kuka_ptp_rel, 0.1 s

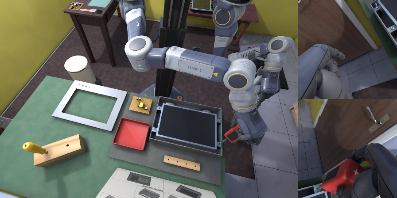R joints -17 91 -76 46 68 -65 24, 566 222 1077, -1 3 -100, 76 65 1, 36, tips 14 20 124, 23 71 125, 6 71 125, -10 43 56, -22 42 51. L joints 51 19 2 124 31 -115 -33, 341 391 975, 0 0 -100, -100 0 0, 72, tips 15 12 123, 15 -106 123, 6 -44 74, -10 -40 66, -21 -39 60. Torso joints 600. Base. Camera 760 -86 1576, -52 -3 -86, -8 100 1

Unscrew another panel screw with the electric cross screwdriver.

R: PTP_REL {A1 -0.02, A2 0.00, A3 0.01, A4 -0.05, A5 0.01, A6 0.01, A7 -0.03}
R: GRIP(20.8)
L: GRIP(71.8)
